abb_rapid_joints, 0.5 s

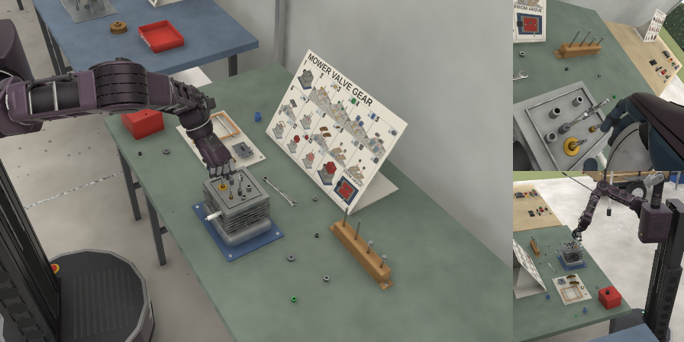R joints 115 29 -143 104 76 -65 130, 516 -199 187, -7 8 -99, 58 -81 -11, 21, tips 14 16 91, 14 63 91, 5 37 62, -8 34 55, -18 33 49. Torso joints 734. Base. Camera 361 -1092 1080, 20 68 -70, 96 -27 1
MoveAbsJ [115.3,28.8,-142.7,103.9,76.0,-65.2,129.8], vmax, fine, tool0;
g_MoveTo 21.0;
Set_thumb [14.0,16.1,90.6];
Set_index [13.6,62.6,91.2];
Set_middle [5.1,36.7,62.1];
Set_ring [-8.0,34.1,55.1];
Set_little [-18.3,33.1,49.4];
Set_torso [733.7];
Set_base [0.0,0.0,0.0];

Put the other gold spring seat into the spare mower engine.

MoveAbsJ [122.2,28.1,-141.0,122.9,62.7,-60.7,122.9], vmax, fine, tool0;
g_MoveTo 20.9;
Set_thumb [13.9,16.0,89.9];
Set_index [12.9,62.5,91.0];
Set_middle [5.2,36.7,62.2];
Set_ring [-8.0,34.1,54.6];
Set_little [-18.2,33.1,49.5];
Set_base [-0.1,0.1,0.0];
